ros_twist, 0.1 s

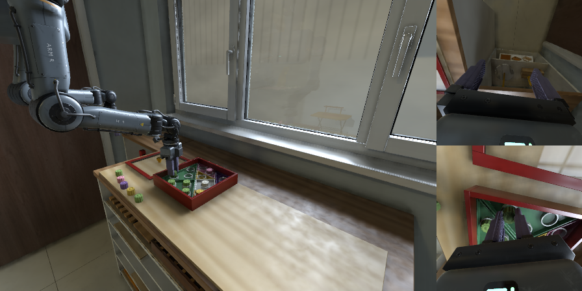R 346 -194 799, 0 0 -100, 89 46 0, 25. L 270 360 871, 0 0 -100, 0 100 0, 94. Base. Camera -25 -904 1206, 63 70 -35, 74 -67 1

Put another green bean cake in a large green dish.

right_twist: {linear: {x: 0.001, y: 0.001, z: -0.037}, angular: {x: 0.02, y: 0.03, z: 0.00}}
right_gripper: {position: 0.037}
left_twist: {linear: {x: 0.000, y: 0.000, z: 0.000}, angular: {x: 0.00, y: 0.00, z: 0.00}}
left_gripper: {position: 0.094}
cmd_vel: {linear: {x: 0.000, y: 0.000}, angular: {z: 0.00}}
